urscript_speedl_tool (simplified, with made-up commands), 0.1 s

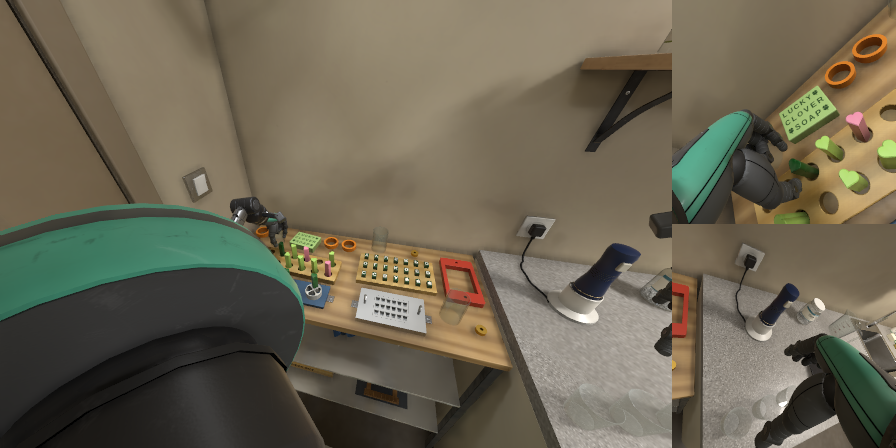R 491 312 192, 0 100 0, 78 0 63, 96, tips 15 -12 123, 21 106 124, 4 106 125, -13 107 122, -28 104 102. L -210 517 650, 0 100 0, -37 0 -93, 24, tips 15 -20 124, 15 -74 126, 7 -44 74, -10 -40 66, -22 -39 59. Base. Head 51 34. Camera 611, 0 57 82, 100 1 0

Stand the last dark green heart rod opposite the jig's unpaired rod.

right: speedl(in_tool([0.000, 0.000, 0.000, 0.00, 0.00, 0.00]), a=5)
right: rq_move(0)
right: set_thumb([0.000, 0.000, 0.000])
right: set_index([0.000, 0.000, 0.000])
right: set_middle([0.000, 0.000, 0.000])
right: set_ring([0.000, 0.000, 0.000])
right: set_little([0.000, 0.000, 0.000])
left: speedl(in_tool([0.000, 0.000, 0.000, 0.00, 0.00, 0.00]), a=5)
left: rq_move(191)
left: set_thumb([0.000, 0.000, 0.000])
left: set_index([0.000, 0.000, 0.000])
left: set_middle([0.000, 0.000, 0.000])
left: set_ring([0.000, 0.000, 0.000])
left: set_little([0.000, 0.000, 0.000])
set_base([0.000, 0.000, 0.00])
set_head([0.00, 0.00])
